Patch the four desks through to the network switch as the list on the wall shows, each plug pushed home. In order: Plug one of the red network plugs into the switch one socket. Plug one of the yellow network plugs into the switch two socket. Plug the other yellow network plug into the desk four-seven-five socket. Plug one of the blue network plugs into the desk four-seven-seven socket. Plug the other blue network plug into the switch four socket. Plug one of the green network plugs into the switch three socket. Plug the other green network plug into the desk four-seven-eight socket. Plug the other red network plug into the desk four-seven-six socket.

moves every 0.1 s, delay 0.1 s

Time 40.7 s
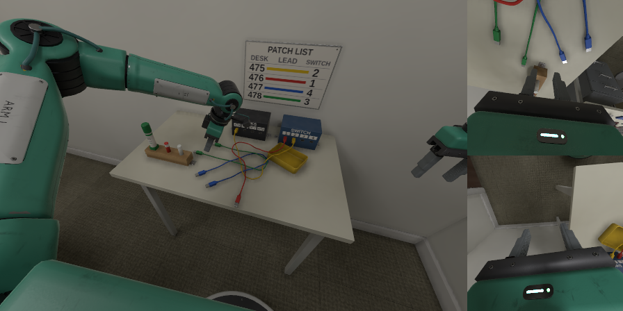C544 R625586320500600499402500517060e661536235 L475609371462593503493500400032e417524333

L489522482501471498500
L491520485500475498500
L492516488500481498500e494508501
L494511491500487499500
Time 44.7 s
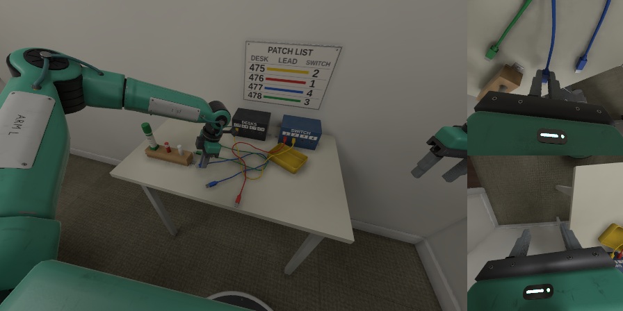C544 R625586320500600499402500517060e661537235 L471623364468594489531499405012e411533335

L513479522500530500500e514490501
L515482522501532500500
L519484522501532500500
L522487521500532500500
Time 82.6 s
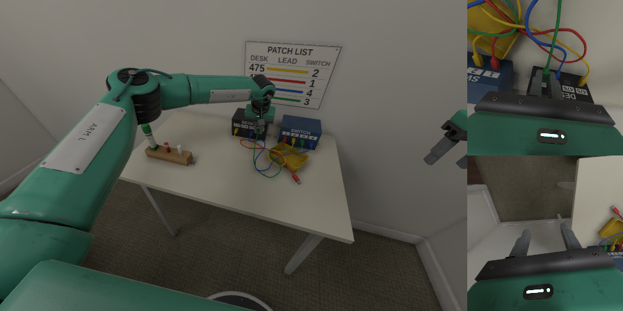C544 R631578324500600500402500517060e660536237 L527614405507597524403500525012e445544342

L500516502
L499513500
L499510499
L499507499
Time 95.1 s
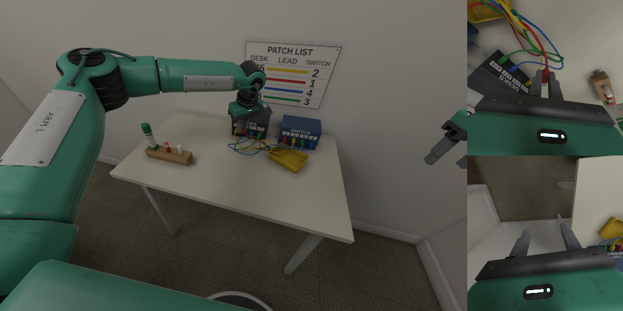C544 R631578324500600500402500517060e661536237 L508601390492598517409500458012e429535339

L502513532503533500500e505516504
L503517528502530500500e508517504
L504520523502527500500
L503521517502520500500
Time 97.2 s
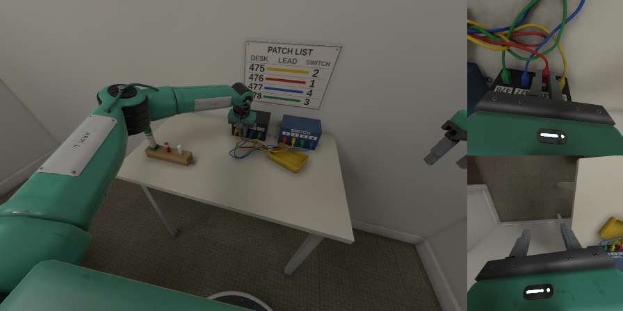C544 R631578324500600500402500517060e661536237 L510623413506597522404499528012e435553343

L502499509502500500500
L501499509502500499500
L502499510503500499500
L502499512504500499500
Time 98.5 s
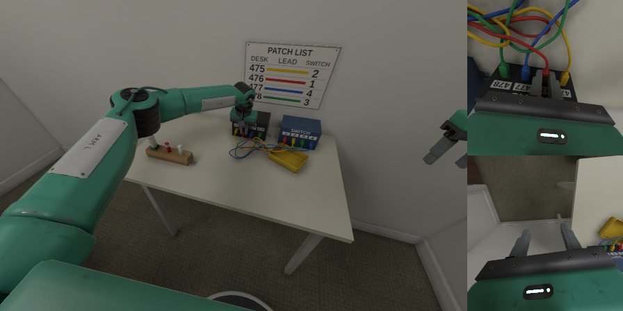C544 R631578325500600500402500517060e661536238 L512624418506597524404499528012e441555344

hold
L499498498500500500500
hold
hold
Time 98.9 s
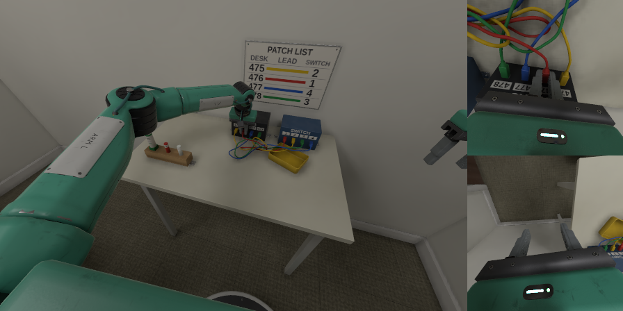C544 R631578324500600500402500517060e661536236 L511624417506597523404499529012e439554343

L499498498500500500514
hold
hold
hold
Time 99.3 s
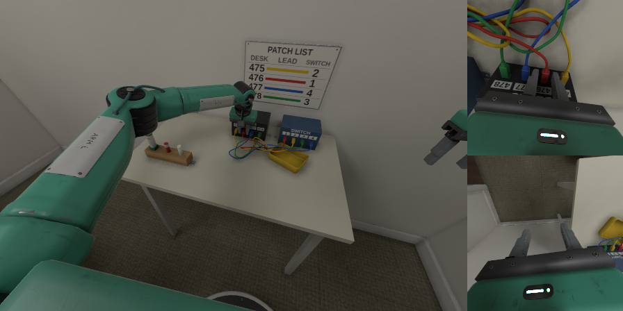C544 R631578324500600500402500517060e661536236 L511623417506597523404499529026e439554343

L499499499501500499482
L499495497
L497490495500500500500
L494480491500500500510
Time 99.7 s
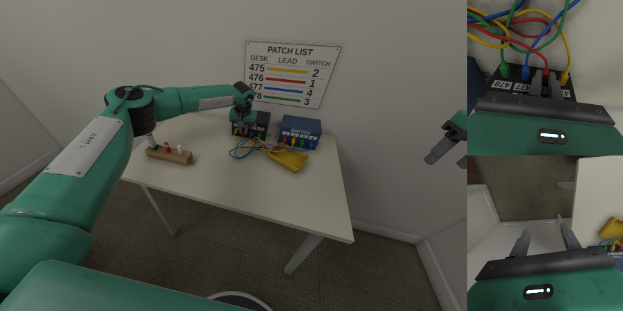C544 R631578324500600500402500517060e661536236 L511623417506597524404499528013e438554342

L491467486500500500526
L484456482
L480462483500501500516
L476466485e473479493
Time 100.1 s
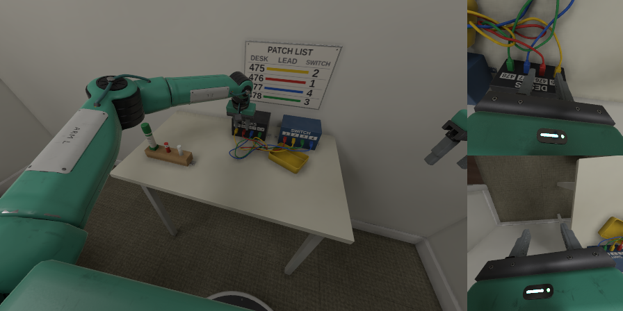C544 R631578324500600500402500517060e661536237 L508611412506597524404499529039e431547342

L472466483499500500519e472478492
L468467479
L466469477500500500520
L464472478
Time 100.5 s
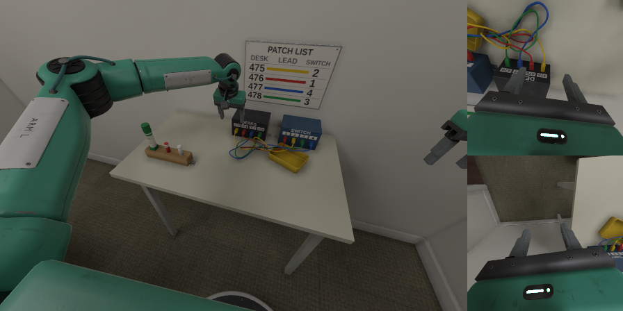C544 R631578324500600500402500517060e661536236 L496596404507597524404499529074e416537337

L466475479499500500512
L471479481
L476484485499500501504
L484489490
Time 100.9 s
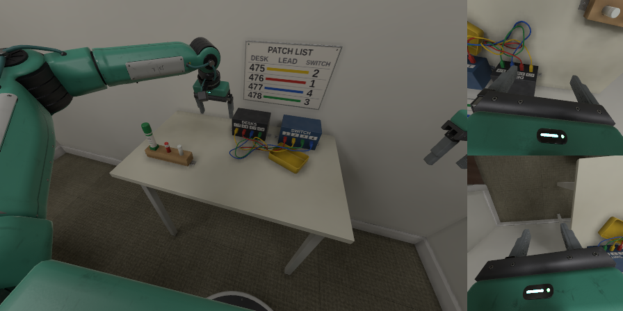C544 R631578324500600500402500517060e661536237 L483586395507597524404500529106e401532330

L491494494500500500500
L495497497
hold
L499499499
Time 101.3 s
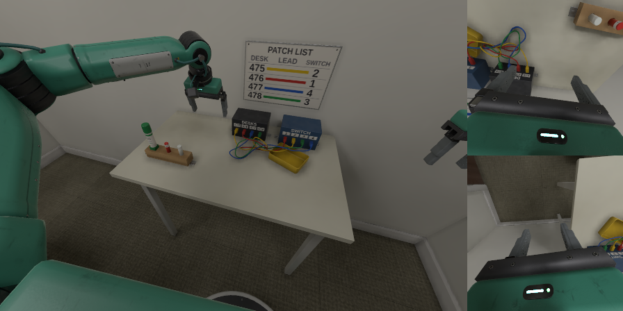C544 R631578324500600500402500517060e661536237 L478583392506597524404499529110e396531328

hold
hold
hold
hold
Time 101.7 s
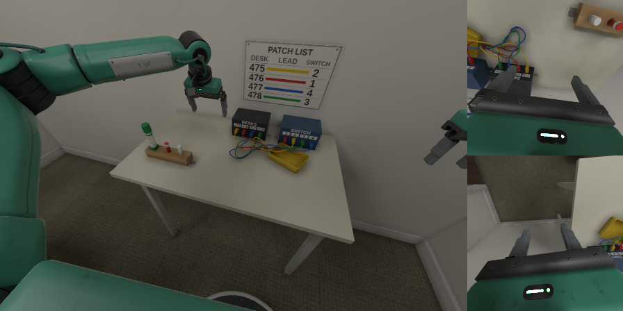C544 R631578324500600500402500517060e661536237 L478582392506597524404499529110e396531328

hold
hold
hold
hold
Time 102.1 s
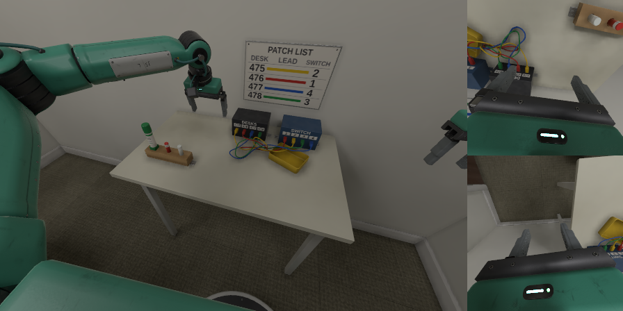C544 R631578324500600500402500517060e661536237 L478582392506597524404499529110e396531328

done
